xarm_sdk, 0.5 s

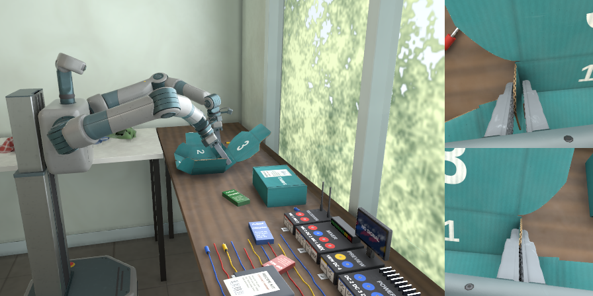R 756 -106 55, 55 -8 -83, -7 -100 5, 2. L 757 122 49, 13 4 -99, 1 -100 -4, 14. Base. Camera 388 -1771 655, 19 94 -30, 98 -20 -1
right.set_servo_cartesian([756.0, -106.2, 54.8, 176.6, -33.9, -2.0])
right.set_gripper_position(14)
left.set_servo_cartesian([756.7, 121.8, 48.8, -177.8, -7.7, 0.0])
left.set_gripper_position(93)
base.move(0.0, 0.0, 0.0)

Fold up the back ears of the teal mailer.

right.set_servo_cartesian([743.0, -106.4, 53.9, 176.8, -48.2, -1.8])
right.set_gripper_position(0)
left.set_servo_cartesian([737.0, 121.9, 52.5, -179.3, 15.8, -0.1])
base.move(0.1, -0.1, 0.0)
